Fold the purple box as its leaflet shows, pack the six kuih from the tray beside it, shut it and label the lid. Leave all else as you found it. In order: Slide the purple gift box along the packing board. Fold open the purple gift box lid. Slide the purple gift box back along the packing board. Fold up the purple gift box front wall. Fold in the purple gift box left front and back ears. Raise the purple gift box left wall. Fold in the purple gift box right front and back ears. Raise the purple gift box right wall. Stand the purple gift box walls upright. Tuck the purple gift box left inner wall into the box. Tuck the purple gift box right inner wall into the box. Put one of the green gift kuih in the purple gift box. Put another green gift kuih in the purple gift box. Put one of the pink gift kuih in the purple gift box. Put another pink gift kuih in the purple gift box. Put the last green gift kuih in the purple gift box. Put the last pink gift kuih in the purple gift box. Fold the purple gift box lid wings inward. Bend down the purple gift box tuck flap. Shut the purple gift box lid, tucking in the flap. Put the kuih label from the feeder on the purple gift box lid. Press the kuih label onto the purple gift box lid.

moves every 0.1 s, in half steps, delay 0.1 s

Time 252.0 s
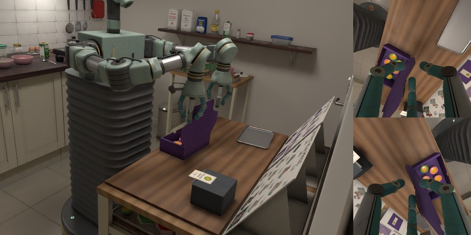C522 R519608528498600502511499599037t500473647i523513646m477513646e452565508 L550607573498600502592501540037t500527647i523487646m477487646e549564642

R517550526e521546522 L454514428
R504542509e509544512 L460536447
L473554465
L486546486
L492526497
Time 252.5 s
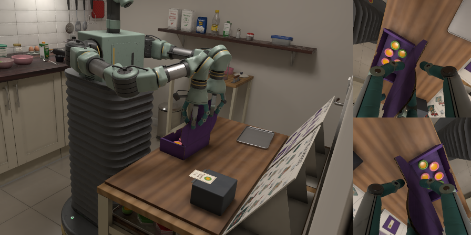C522 R522616533498600502511498599038t500473647i523513646m477513646e457572513 L542614560498600502592501540038t500527647i523487646m477487647e545568629

hold
hold
hold
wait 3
R497498499
hold
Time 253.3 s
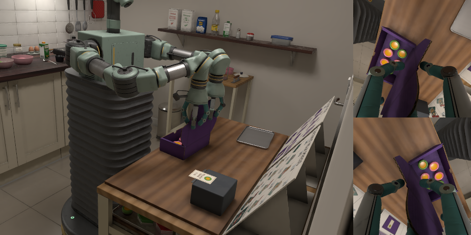C522 R522616533498600502511499599038t500473647i523513646m477513646e457572513 L542616560498600502592501540038t500527647i523487646m477487647e544571628

hold
hold
Rt500505499i497498500m503498500
Ri496498500m504498500 L500498504500496500500
Rt500505500i496498500 L508500510500480500500
Rt500504500i496498500m504498500 L517502517500458500500
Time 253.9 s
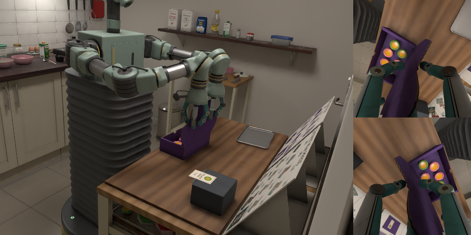C522 R522616532498600502511499599030t500478646i520511646m480512646e457573513 L542616560498600502590501543038t500527647i523487646m477487647e544571629

Rt500504500i496498500m504498500 L526502522501442497500
Rt500505500i496498500m504498500 L527502526501436497500
Rt500504500i496498500m504498500 L525502525501436497500
Rt500504500i496498500m504498500 L519502521500438500500
Rt500504500i496498500m504498500 L510500515500440500500
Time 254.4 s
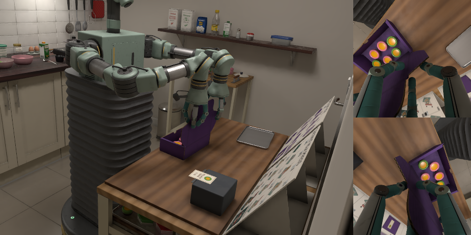C522 R522616532498600502511499599018t500484646i515509647m484509646e457573513 L548617565498600502566500575038t500527647i523487646m477487647e546568633

Rt500504500i496498500m504498500 L504498511502444499500e501496504
Rt500504500i496497500m504497500 L497496510502444499500e501492504
Rt500504500i495497500m504497500 L495498509502446499500
Rt500504500i500500499m504497500 L492496507502444499500
Rt500504500i501501499m504498500 L490496508502446499500
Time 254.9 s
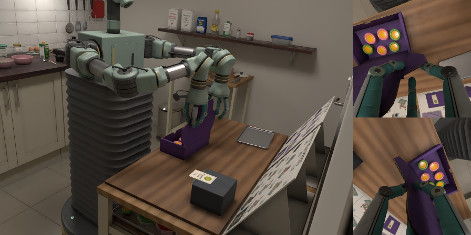C522 R522616532498600502511499599006t500490647i511506647m491505647e457573513 L548617567498600502524499597039t500527647i525487647m477487647e548565636

Rt500505500m505498500 L488496507500446500500
Rt500505500m505498500 L488498507499446498500
Rt500504497i494497497m505497496 L486496503499444498500i496498500
Rt500506495i490494495m509494493 L484496502502446499500
Rt500507495i489494495m509494493 L478496498502454499500i495497499
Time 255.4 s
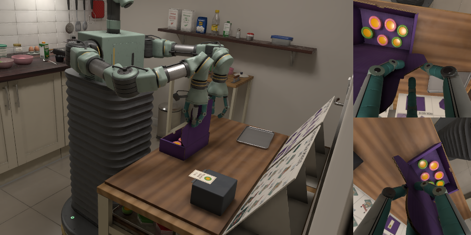C522 R522616532498600502511499599001t500493646i511506646m494503646e457573513 L546617568498600501484499599038t500527647i526488647m477487647e548560638

Rt500509495i488494494m511494493 L469496493502466499500i495496499
Rt500511494i487494492m513493491 L464498486500480500500
Rt500512493i485493491m514492490 L463496478i498496500
Rt500514492i483492489m516491488 L468498474t500499499
Rt500515491i482491488m518490487 L474496472t500498499i500498501
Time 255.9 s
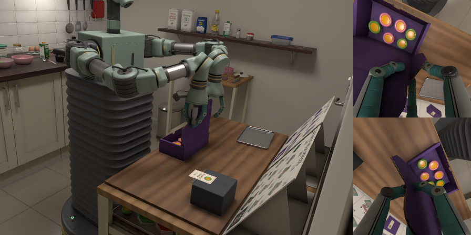C522 R522616532498600501511499599000t500493646i510504645m495503645e457573512 L540617565498600501468498595038t500529647i521485646m477487647e547558635

L483498479t500497499i502501501
Lt500496499i503502500
L495498498500500500500i502502500
Lt500496499
Lt500496499
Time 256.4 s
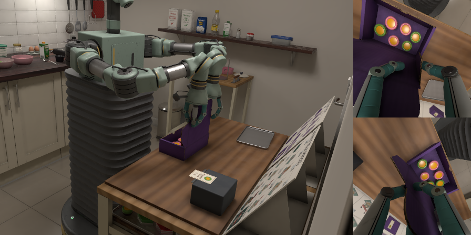C522 R522616532498600502511499599000t500493646i510504645m495503645e457573512 L538617562498600502468498595038t500528647i523486647m477487647e546558632

L499496503
L502496510
L510496520
Rt500512493i485492491m515492490 L524496529500502500500t500497499
Rt500510495i488494493m512494492 L537498533500506500500
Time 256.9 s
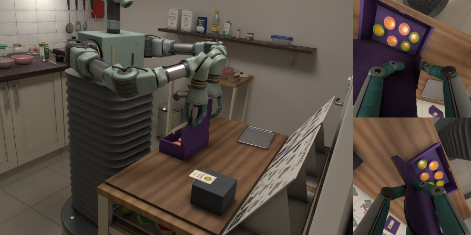C522 R522616532498600502511499599000t500493646i510504645m495503645e457573513 L540617565498600501469498595037t500526646i523486647m477487647e547558635

L538498526500522500500e508522520
L532498515500540500500t500499500e504530511
L518498502498558501500t500502501
Rm512493492 L504496494498566501500
L493494488498570501500
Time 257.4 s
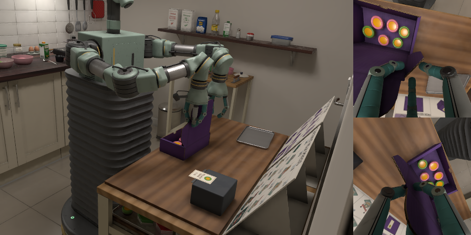C522 R522616533498600502511499599000t500493646i510505645m494503645e457573513 L546617568497600501498499600037t500526647i524486647m477487647e548562637

L488494485500570500500t500501500
L488496485500570500500
L488494485498572501500
L490494485498572501500
L488494485498572501500
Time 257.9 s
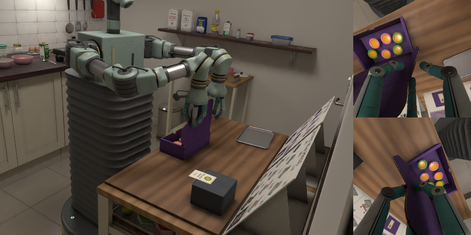C522 R522616532498600502511499599000t500493646i510505645m494503645e457573513 L545617564497600502550500587038t500527647i524486647m477487647e547566633

L488494485498570501500
L488496485498570501500e489532477
L488494485498570501500
L490494485498568501500
L493496492498548501500
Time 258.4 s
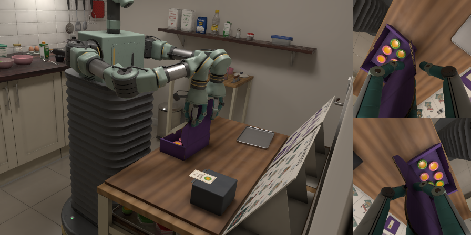C522 R522616532498600502511499599000t500493646i510505645m494503645e457573513 L543616561498600502584501553038t500527647i524486647m477487647e545570630

L494496496
hold
hold
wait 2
Rt500507495i490495494m510495493 L496498500499498496500t500495500i495503500m504503500
Rt500496499i499500498m499501498 L495498498498498494500
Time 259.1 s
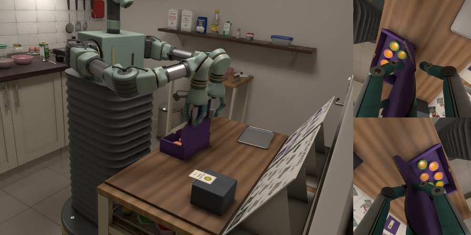C522 R522616532498600502511499599000t500493646i510505645m494503645e457573513 L542616560498600501592502540036t500526647i523487647m478487647e544572628

Rt500484501i510506501m487508501 Lt500495500m504503500
R496496501500502500500t500481501i513508501m483511501 L496496500t500495500i495503500m504502500
R496496495500512500500t500484501i513508502m483510502 Lt500495500i495503500m504502500
R492500486498526501500t500493500i507505501m491505501 Lt500495500i495503500m505502500
R488502475497544499500i503502500 Lt500495500i495503500m505502500
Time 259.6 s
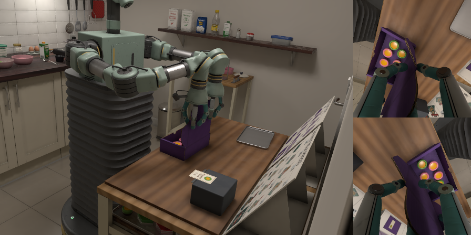C522 R522616532498600502515499599036t500473647i522513646m478513646e457572512 L542616559500600500592500540021t500518647i516491647m483490647e544572628

R482504466497556499500 Lt500495500i495503500m505503500
R481502462497564499500 Lt500495500i495503500m504503500
R481502462497566499500 Lt500495500i495503500m505503500
R485500474497564499500 Lt500495500i495503500m505503500
R489500487499560498500 Lt500497500i499501499m505503500
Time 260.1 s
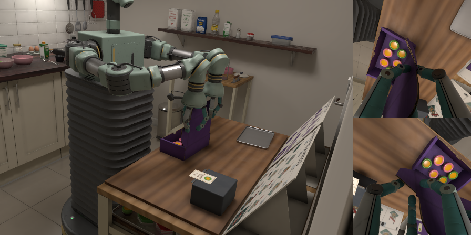C522 R518617524499600500559500581038t500473646i524514646m476513647e451569507 L541616559500600501592500540006t500510647i510495648m490494647e544572628

R490498497500558500500 Lt500501500m506503500
R492496501500556500500 Lt500496498i492504496m505502497
R491498504500556500500 Lt500490494i484509491m511506492
R490498506500556500500i499500500e497492497 Lt500484491i478513486m518510486
R488496509500556500500i498500500e495494498 Lt500484490i477513484m519510485
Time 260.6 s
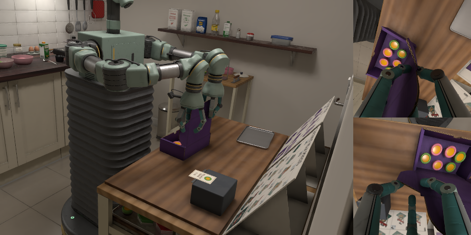C522 R517617523500600500587500549039t500472646i526513646m476513647e449565506 L542616559500600501592500540000t500508646i509495647m494498646e544572628

R488496509500558500500i497501500 Lt500484491
R490498513500558500500t500501500i496502500 Lm518509487
R491498514500556500500i495502500
R494496522500548500500i496503500
R496496527500540500500i496504500
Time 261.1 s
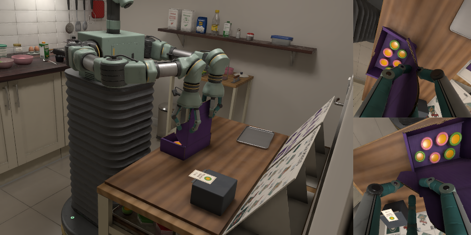C522 R515617526499600500600501509037t500473647i523511646m476513647e448562505 L542616560500600501592500540000t500508646i509496647m494498645e544572628

R503496535500524500500
R510498541500512500500i499504500
R517498543
R520498539t500502500i502501501
R515496526i502498500
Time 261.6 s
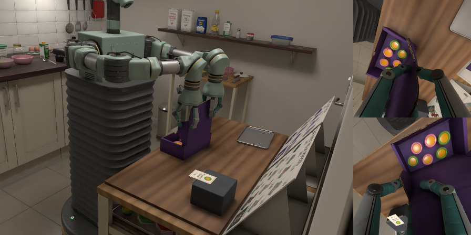C522 R517617533499600500600501498038t500472647i521516647m476513647e451560508 L542616560500600501592500540000t500508646i509496647m494498645e544572628

Ri502498500
Rt500503499
hold
hold
R498498501
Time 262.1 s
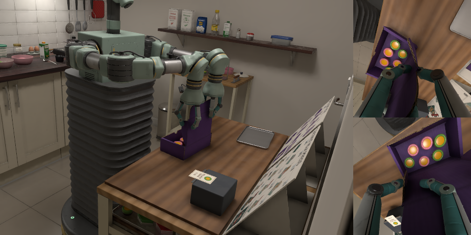C522 R518617535499600500600501498038t500472647i523514647m476513647e453560509 L542616560500600501592500540000t500508646i509496647m494498645e544572628

R490498491
R483498479
R479496463500498500500
R481496452500490500500t500502499
R489498455500472500500
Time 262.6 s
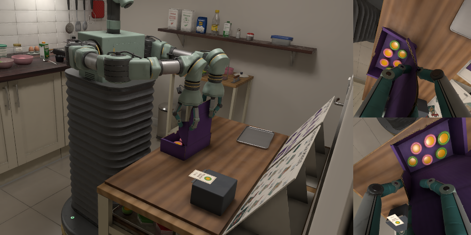C522 R516617530499600501600501499037t500473647i523514647m476513647e450560507 L542616559500600501592500540000t500507646i508495647m494498645e544572628

R496498467500458500500
R500498485500464500500t500499500
hold
Rt500498501
hold
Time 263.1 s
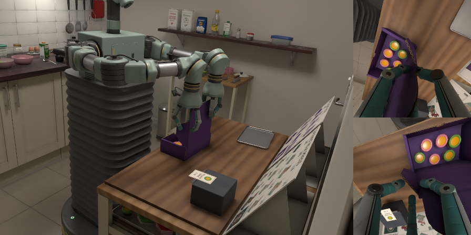C522 R515617525499600501598501520038t500473647i524514647m476513647e448562505 L542616559500600501592500540000t500507646i508495647m494498645e544572628

R498498501499500498500
hold
hold
R496468501t500496500i504502500m497502500 Lt500489494i483510489m514507491
R494442500t500488500i512507500m490506500 Lt500496498i494504497m505503497
R480430487504502499500 Lt500501500i501500500m499500500
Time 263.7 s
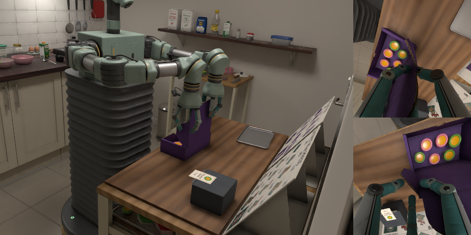C522 R515615525500600501598500520043t500470647i526515647m475514647e447560505 L542616559500600501592500540000t500508646i508495647m494498646e544572628

R464444475511502496500i507504500m493504500e463484476 L497492503t500502500i502499500m498499500
R460464470522506491500i502501500e447512465 L496476501t500503499i502499499m498498499
R469478476533508485500 L501456504t500504499i503498499m497498499
R479486480538510483500 L524446523t500513500i509494499m489493500
R485488482542510481500 L549446554t500515501i512493500m486491501
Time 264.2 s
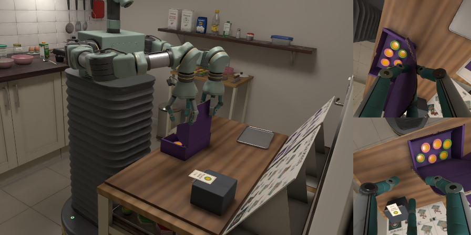C522 R510606521505599511598493517062t500461647i534520647m467519647e439558500 L542613559500600500592500540007t500512645i512493647m491496645e544569628

R487488484542512481500 L563460595t500512501m488492501
R490490485542512481500 L551476624m493495501e534498609
R492488484539512480500 L491498624497500497500
R496488484539510480500 L423516604495500493500
R500488483539510480500 L371534572494500490500
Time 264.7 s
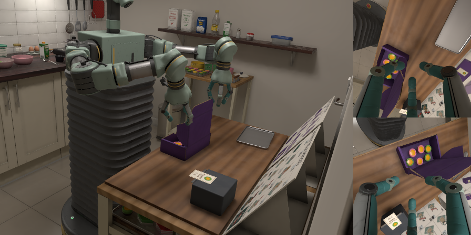C522 R508603517522588542597474502062t500461647i534520647m466519647e425569493 L549606580501600499591500540037t500527647i523487647m477487646e551565651

R504490483540510482500 L357546546494500490500
R509492484540512482500 L368562503491500488500e493544472
R515494488542512481500 L383574460491500488500e487556428
R519494493541512479500 L399586428491500488500e473574394
R517498495540510482500 L413594420492500490500
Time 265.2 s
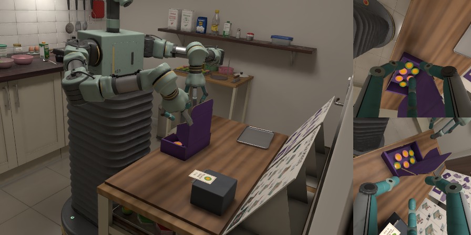C522 R510601514537570562592464486062t500461647i534520647m466519647e421576493 L525616585510599493591494541038t500527647i524486647m477487646e551570650

R512494497529508486500 L442594439
R506494500516504492500 L473592465
R502496506 L494584490497500499500
L503568501
R500496506500500500500 L501542504
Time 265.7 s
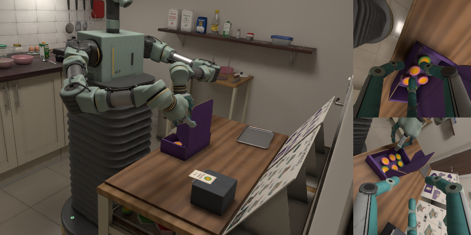C522 R513600513546552572587459474062t500461647i534520647m466519647e420583493 L513639573514599490591491541038t500527647i524486647m477487646e544590637

hold
L498502501
hold
hold
hold
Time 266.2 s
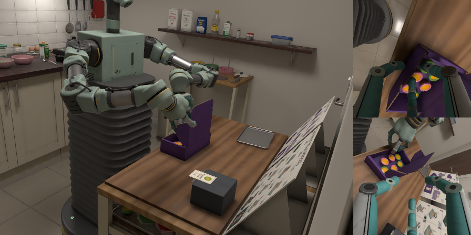C522 R513600513546552572587459474062t500461647i534520647m466519647e420583493 L513643573514598490591491541038t500527647i524486647m477487646e544593637

hold
R500496506
L501496504
R500496506
hold
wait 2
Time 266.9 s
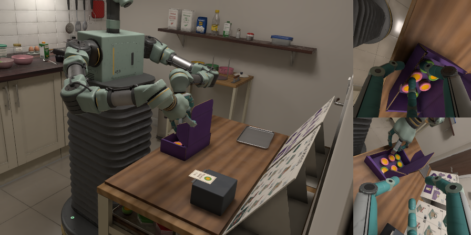C522 R513600514546552572587459474062t500461647i534520647m466519647e420583493 L514643573514598490591491541038t500527647i524486647m477487646e544592637

R515500526 L497498503500498500500t500497500i496502500m503501500
R530500548 Lt500495500i495503500m504502500
R543502567 L497498503500498500500t500495500i495503500
R546502568 Lt500495500i495503500m504503500
R546504568 Lt500495500i495503500m504502500
R544508569 Lt500495500i495503500m504502500
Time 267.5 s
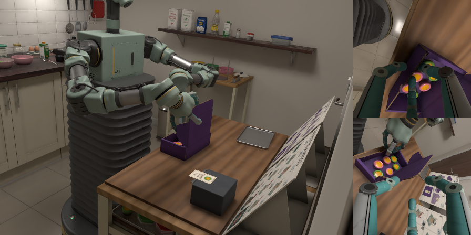C522 R521601524546552572587459474062t500461647i534520647m466519647e427585496 L513643573514598490590491542025t500520647i517490647m481489647e544592637

R543518565 Lt500495500i495503499m504502500
R539528562500498500500 Lt500495500i495503499m504503500
R536534554499498498500 Lt500495500i495503500m504503500
R532534548496496495500 Lt500495500m504503500
R521520532492490484500 Lt500495500i496502500m505502500
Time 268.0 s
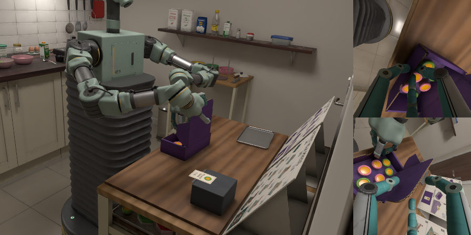C522 R529606536545552572588459475062t500461647i534520647m466519647e433589500 L513643573514598490590491542012t500513647i511494647m487492647e544592637

R511506517484484476500 Lt500495500i500500499m505502500
R503494507479482469500 Lt500495500m505503500
R498490505474486467500 Lt500494499m505503499
R492490507472492468500 Lt500497499
R488490509469500469500 Lt500494496i491505496m508505495
